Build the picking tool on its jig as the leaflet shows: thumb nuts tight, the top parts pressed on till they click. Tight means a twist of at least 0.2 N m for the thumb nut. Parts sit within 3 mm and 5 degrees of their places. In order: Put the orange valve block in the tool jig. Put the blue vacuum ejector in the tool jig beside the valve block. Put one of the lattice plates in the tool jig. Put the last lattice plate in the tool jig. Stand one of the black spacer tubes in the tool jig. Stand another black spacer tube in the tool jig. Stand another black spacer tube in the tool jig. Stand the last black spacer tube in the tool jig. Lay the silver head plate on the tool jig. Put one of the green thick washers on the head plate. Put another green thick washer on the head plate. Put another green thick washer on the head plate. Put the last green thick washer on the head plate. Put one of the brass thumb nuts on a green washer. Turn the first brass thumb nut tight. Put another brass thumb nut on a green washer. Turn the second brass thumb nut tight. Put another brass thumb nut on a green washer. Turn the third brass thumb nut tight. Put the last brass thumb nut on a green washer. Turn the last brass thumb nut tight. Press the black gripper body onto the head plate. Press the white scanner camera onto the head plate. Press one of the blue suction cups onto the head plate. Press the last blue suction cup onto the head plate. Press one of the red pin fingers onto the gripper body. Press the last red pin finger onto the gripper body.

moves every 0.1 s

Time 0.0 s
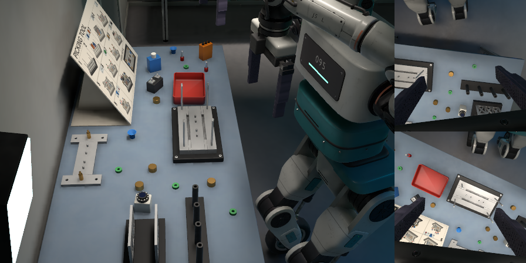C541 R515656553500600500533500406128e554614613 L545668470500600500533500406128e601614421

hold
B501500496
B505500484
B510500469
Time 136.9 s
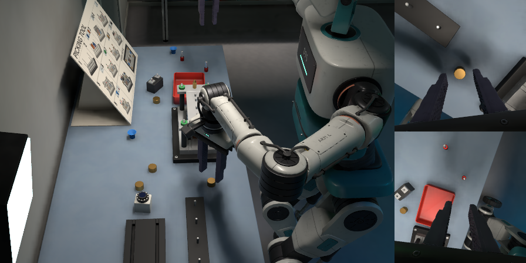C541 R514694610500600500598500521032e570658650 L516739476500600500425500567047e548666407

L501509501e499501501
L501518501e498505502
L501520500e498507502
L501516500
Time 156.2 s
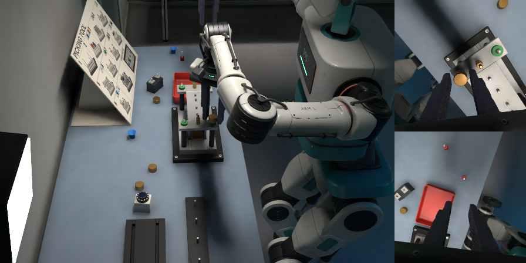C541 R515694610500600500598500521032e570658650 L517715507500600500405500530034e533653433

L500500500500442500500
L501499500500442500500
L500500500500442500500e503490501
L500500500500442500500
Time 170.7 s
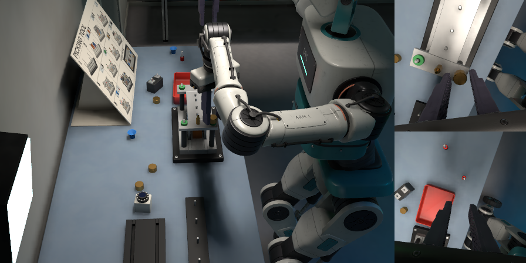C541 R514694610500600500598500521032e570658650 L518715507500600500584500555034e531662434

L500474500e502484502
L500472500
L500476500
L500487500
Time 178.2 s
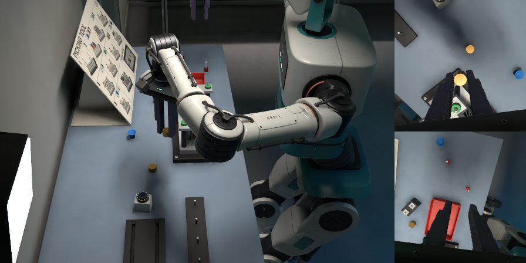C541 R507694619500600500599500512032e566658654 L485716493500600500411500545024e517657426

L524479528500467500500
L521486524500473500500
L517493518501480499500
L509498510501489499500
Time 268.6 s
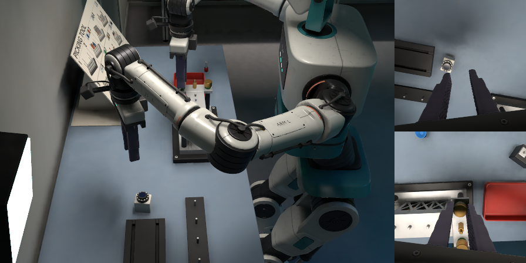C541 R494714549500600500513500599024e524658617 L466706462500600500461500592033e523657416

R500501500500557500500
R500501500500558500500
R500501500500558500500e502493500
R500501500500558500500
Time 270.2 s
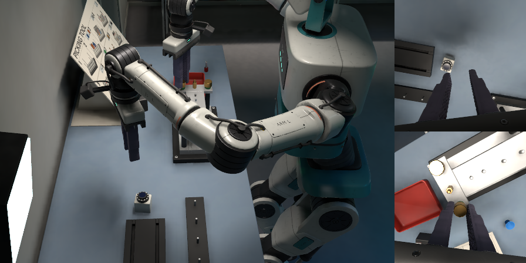C541 R494715549500600500438500422024e529642616 L466706462500600500461500592033e523657416

R500500500500558500500
R500500500500558500500e505488496
R500500500499554500510
R500500500500534500500
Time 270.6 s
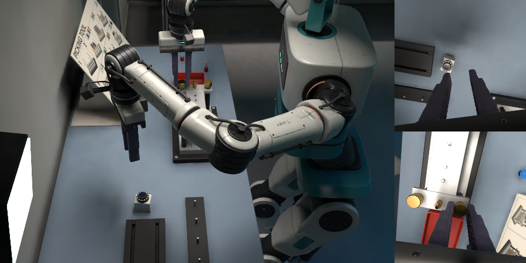C541 R494715549500600500400500497024e531637614 L466706462500600500461500592033e523657416

hold
R500500500500501500500
hold
hold
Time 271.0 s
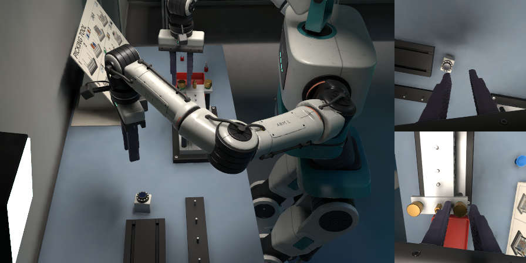C541 R494715549500600500400500507034e531637614 L466706462500600500461500592033e523657416

R500500500500496500500
R500500500500475500500e499503502
R500500500500453500500
R500500500500444500500
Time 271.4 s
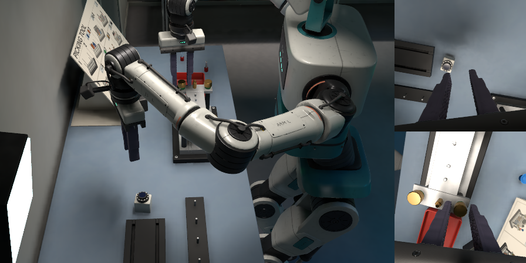C541 R494715549500600500402500480034e530639615 L466706462500600500461500592033e523657416

R500500500500442500500e496511503
R499500500500442500500
R500500500500442500500
R500500500500442500500e496510502
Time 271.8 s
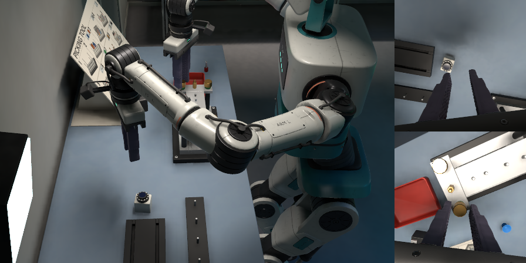C541 R494715549500600500454500411034e528644616 L466706462500600500461500592033e523657416

R500500500500442500500
R500500500500442500500e497508501
R500501500500442500500
R499500500500442501500
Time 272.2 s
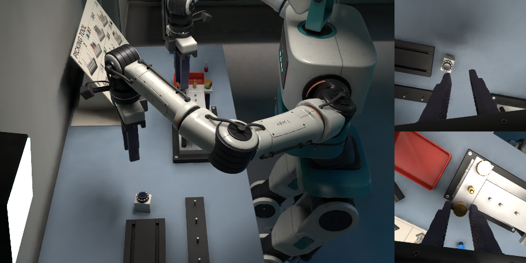C541 R494715549500600500540499408034e527648617 L466706462500600500461500592033e523657416

R500500500500442501500e498507500
R500500500500442500500
R500500500501442500500
R500500500500442500500e498507500
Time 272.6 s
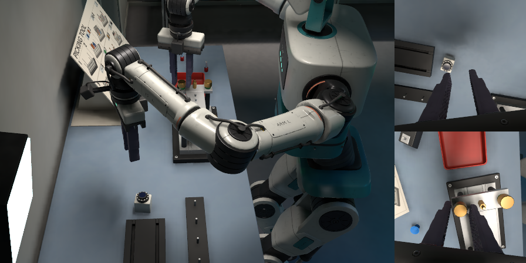C541 R494715549500600500599500485034e526653617 L466706462500600500461500592033e523657416

R500500500500442500500
R500500500500442501500
R500501500500442501500e499505501
R500500500500442500500
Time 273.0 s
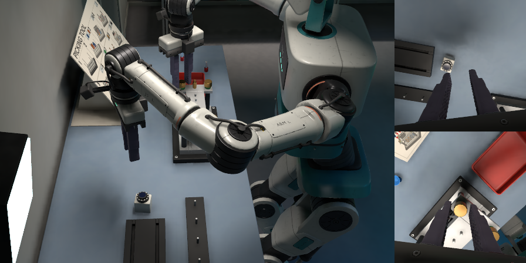C541 R494715549500600500573500568034e525655617 L466706462500600500461500592033e523657416

R500500500500442500500
R500501500500442500500e499506501
R500500500500446500466
R500499500500467500500
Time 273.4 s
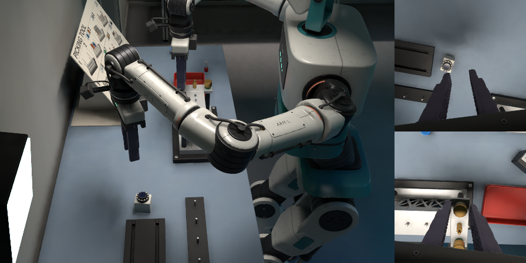C541 R494715549500600500495500600034e524658617 L466706462500600500461500592033e523657416

R500500500500489500500
hold
hold
hold
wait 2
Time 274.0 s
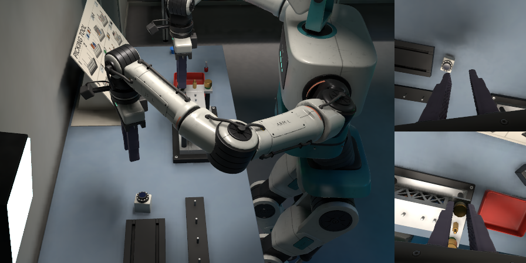C541 R494715549500600500486500599024e524659617 L466706462500600500461500592033e523657416

R500501500500525500500
R500501500500550500500e502494501
R500501500500557500500
R500501500500558500500
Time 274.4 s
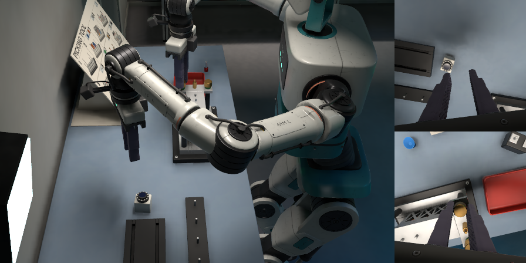C541 R494715549500600500544500590024e525657617 L466706462500600500461500592033e523657416

R500501500500558500500e502492500
R500501499500558500500
R500501499500558500500
R500501499500558500500e502492500
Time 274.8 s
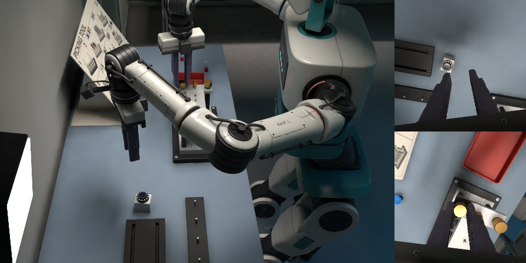C541 R494715549500600500598500522024e525654617 L466706462500600500461500592033e523657416

R500501499500558500500
R500501499500558500500
R500500499500558500500e503490499
R500500499500558500500
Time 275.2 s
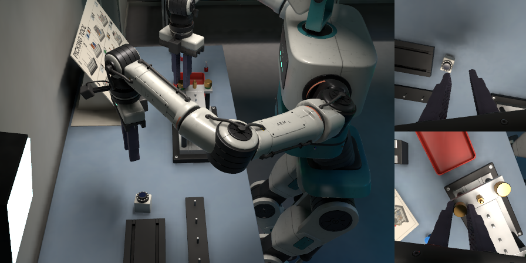C541 R494715549500600500585500447024e526650617 L466706462500600500461500592033e523657416

R500500499500558500500
R500500499500558500500e502491498
R499500499500558500500
R499500500500558500500e503489497
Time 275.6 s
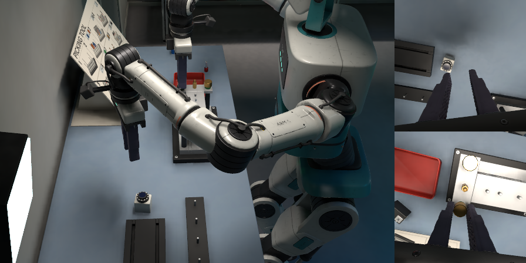C541 R494715549500600500500500400024e527646617 L466706462500600500461500592033e523657416

R499500500500558500500
R499500500500558500500
R500500500500558500500e504488497
R500500500500559500500
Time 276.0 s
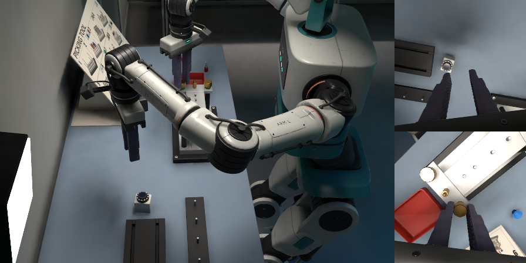C541 R494715549500600500422500437024e529641616 L466706462500600500461500592033e523657416

R500500500500558500500e505487496
R500500500500554500510
R500500500500533500500
R500500500500511500500
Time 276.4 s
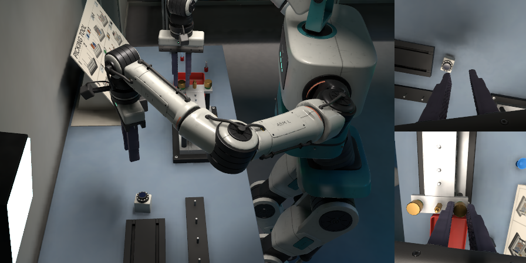C541 R494715549500600500400500503024e531637614 L466706462500600500461500592033e523657416

hold
hold
hold
R500500500500496500500
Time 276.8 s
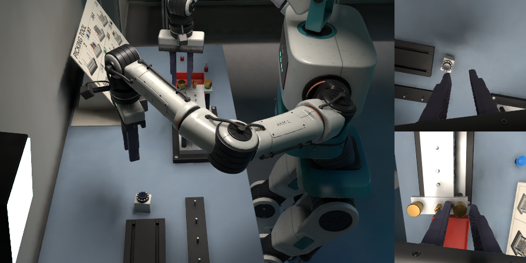C541 R494715549500600500400500507034e531637614 L466706462500600500461500592033e523657416

R500500500500475500500
R500500500500453500500e497509503
R500500500500444500500
R500500500500442500500
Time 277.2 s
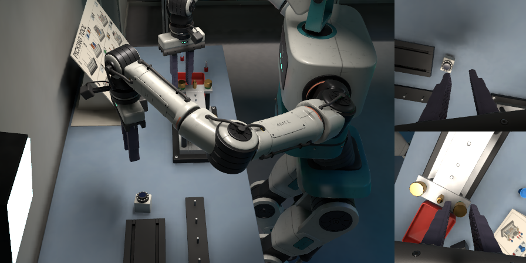C541 R494715549500600500408500460034e529641615 L466706462500600500461500592033e523657416

R499500500500442500500e496510503
R500500500500442500500
R500500500500442500500
R500501500500446500466e497509501
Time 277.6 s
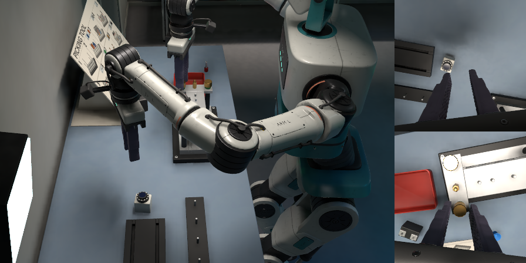C541 R494715549500600500485499401034e528646617 L466706462500600500461500592033e523657416

R500500500500467500500
R500500500501489500500
hold
R500500500500500500500
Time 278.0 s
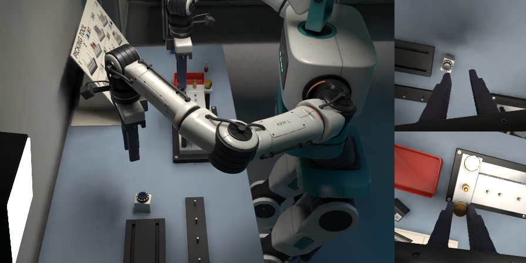C541 R494715549500600500515500401024e527647617 L466706462500600500461500592033e523657416

hold
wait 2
R500501500500524500500
R500501500500548500500e503491498
R500501500500556500500
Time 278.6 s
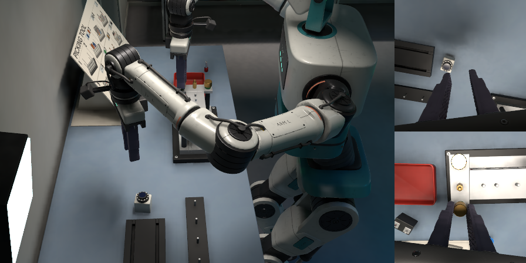C541 R494715549500600500479500402024e528645616 L466706462500600500461500592033e523657416

R500501500500556500500
R500501500500556500500e503489497
R500501500500557500500
R500501500500557500500
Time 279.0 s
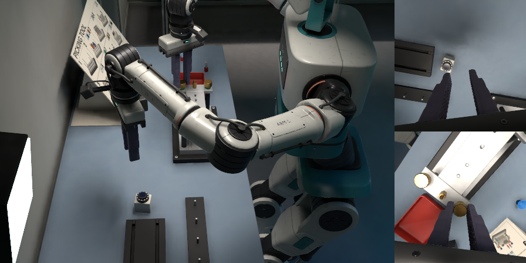C541 R494715549500600500412500452025e529640615 L466706462500600500461500592033e523657416

R500500500500553500500e505488496
R500500500500534500500
hold
hold
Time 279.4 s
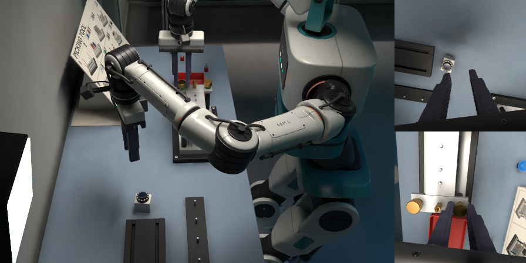C541 R494715549500600500400500500024e531637614 L466706462500600500461500592033e523657416

hold
R500500500500501500510
hold
hold
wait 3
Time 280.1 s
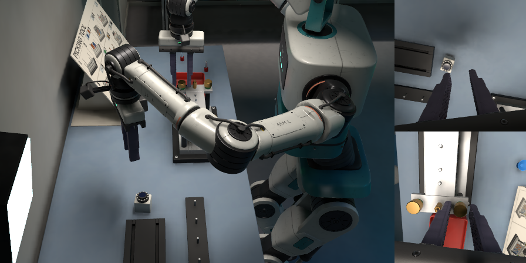C541 R494715549500600500400500501034e531637614 L466706462500600500461500592033e523657416

R499494501500498500500
R498482503500493500500
R495481508500485500526
R491491516500475500500
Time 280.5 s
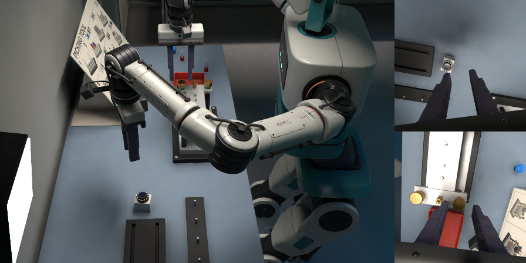C541 R493710550500600500400500493044e532636615 L466706462500600500461500592033e523657416

R488500521500468500500
R487503521500466500500e501510512
R488504520500466500500e501509510
R487506521500466500500e501511510
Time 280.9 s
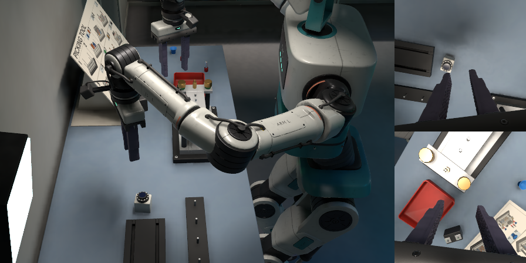C541 R487710560500600499419499442060e532641621 L466706462500600500461500592033e523657416

R487507521501466500500
R488507521501466500500
R488507520500466500500
R488508520500466500500
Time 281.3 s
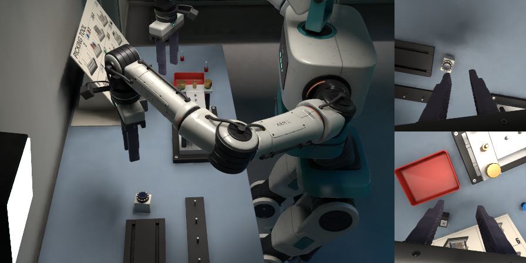C541 R483713568500600500453500412060e532647625 L466706462500600500461500592033e523657416

R488509520500465500500e501508506
R488509520500466501500
R488509519500466501500
R488510520501466501500
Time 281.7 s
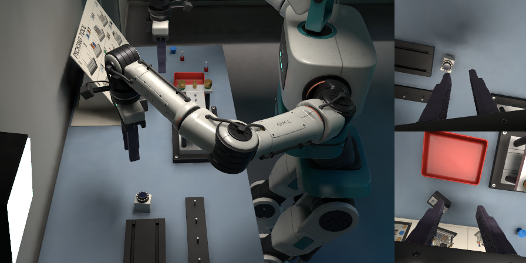C541 R477716577500600499504499400060e533652628 L466706462500600500461500592033e523657416

R489511519501466500500
R489512518500466500500e500507503
R489514517500466500500
R490516517500466501500
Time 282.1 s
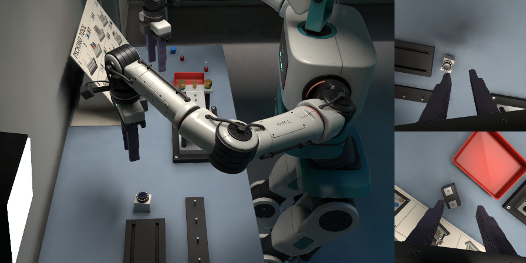C541 R472723586501600500559499420060e533656630 L466706462500600500461500592033e523657416

R493516513500469501500
R496515508500475501500
R497510503501483500500
R499504501501493500500
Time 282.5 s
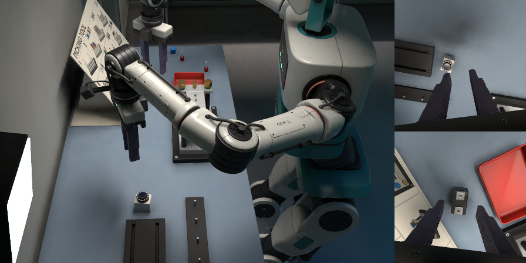C541 R469729591500600500585499448060e532660631 L466706462500600500461500592033e523657416

hold
R500500500 L500500500
hold
R500506499
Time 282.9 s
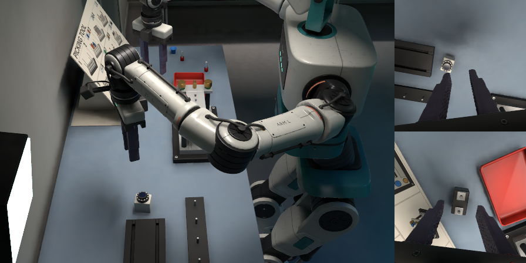C541 R469729591500600500586500449060e532660631 L466706462500600500461500592033e523657416

R500515498
R499522499500501500500e499507500
R500525499e499507500
R500524500
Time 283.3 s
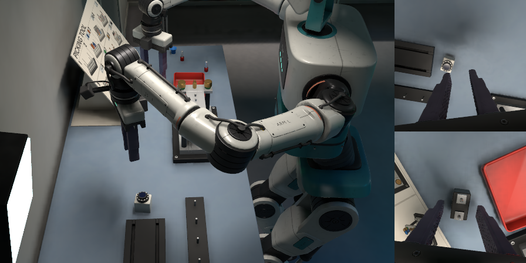C541 R469738590500600500585500448060e532663631 L466706462500600500461500592033e523657416

R500521500
R500514500
hold
hold
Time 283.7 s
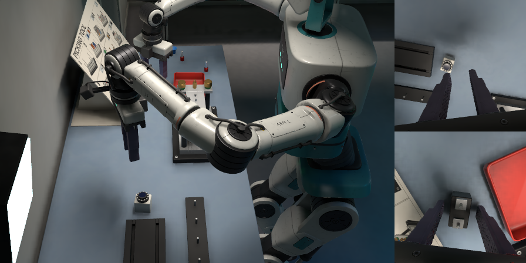C541 R469744590500600500585500448060e531666631 L466706462500600500461500592033e523657416

R500500500500500500460
R500500500500500500460
R500500500500500500460
hold
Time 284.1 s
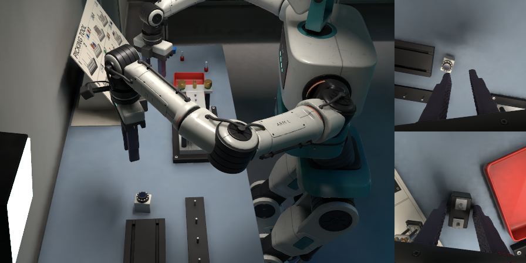C541 R469744590500600500585500448036e531666631 L466706462500600500461500592033e523657416

R500500500500500500460
R500500500500500500490
R500500500500500500490
R500500500500500500490
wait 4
R500483500499498500500
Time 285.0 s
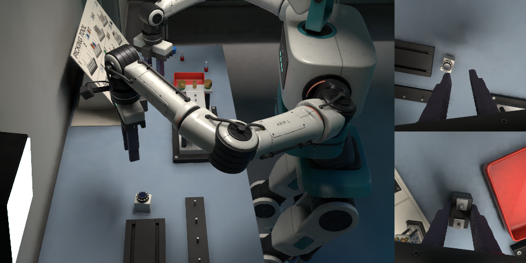C541 R469743590500600500586500448033e531666631 L466706462500600500461500592033e523657416

R501466498499495500500
R503456493500493500500e502479498
R506454488501492500500
R510455481500492500500
